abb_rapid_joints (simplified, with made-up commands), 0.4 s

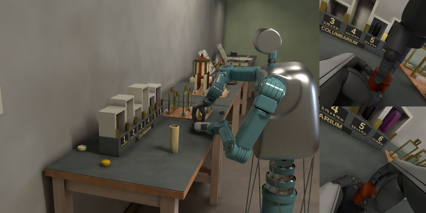R joints 97 33 -103 123 48 -100 124, 471 -149 49, 0 1 -100, 85 -53 0, 35, tips 15 21 124, 21 71 125, 4 71 125. L joints 32 8 -68 100 -34 -48 135, 470 -145 13, 32 -87 -37, -94 -34 -2, 36, tips 16 -21 124, 20 -72 125, 4 -71 125. Torso joints 238. Base. Camera 89 1712 612, 31 -92 -25, -95 -32 1
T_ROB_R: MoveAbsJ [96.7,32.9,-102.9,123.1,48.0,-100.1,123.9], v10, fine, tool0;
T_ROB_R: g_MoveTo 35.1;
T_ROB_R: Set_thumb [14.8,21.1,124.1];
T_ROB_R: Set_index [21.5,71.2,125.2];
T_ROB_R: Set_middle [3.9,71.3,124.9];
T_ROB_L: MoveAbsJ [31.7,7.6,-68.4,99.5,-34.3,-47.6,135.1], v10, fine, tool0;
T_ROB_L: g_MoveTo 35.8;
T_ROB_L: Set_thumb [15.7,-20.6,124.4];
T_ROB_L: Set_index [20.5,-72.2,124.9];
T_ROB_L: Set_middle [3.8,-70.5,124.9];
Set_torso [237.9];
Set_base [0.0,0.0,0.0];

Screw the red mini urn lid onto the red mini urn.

T_ROB_R: MoveAbsJ [104.1,20.0,-110.2,107.6,72.8,-105.1,156.8], v200, fine, tool0;
T_ROB_R: g_MoveTo 20.5;
T_ROB_R: Set_thumb [20.1,52.3,115.0];
T_ROB_R: Set_index [20.1,51.3,119.4];
T_ROB_R: Set_middle [4.5,61.4,122.1];
T_ROB_L: MoveAbsJ [31.7,7.5,-68.4,99.3,-34.5,-47.4,135.2], v10, fine, tool0;
T_ROB_L: g_MoveTo 20.9;
T_ROB_L: Set_thumb [16.8,-50.5,115.4];
T_ROB_L: Set_index [20.2,-52.1,118.9];
T_ROB_L: Set_middle [4.1,-61.6,121.9];
Set_base [0.0,-0.1,0.0];
